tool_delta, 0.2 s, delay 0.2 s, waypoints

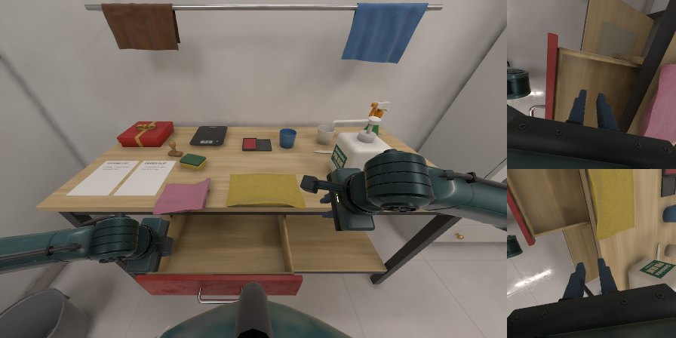R 177 324 263, -1 87 50, 0 -50 87, 23. L -241 467 240, -1 92 40, 2 -40 92, 19. Base. Head 0 38. Camera 1187, 0 62 79, 100 0 0

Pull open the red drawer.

R500501499500500500500 L501500500500500500500 B496535499
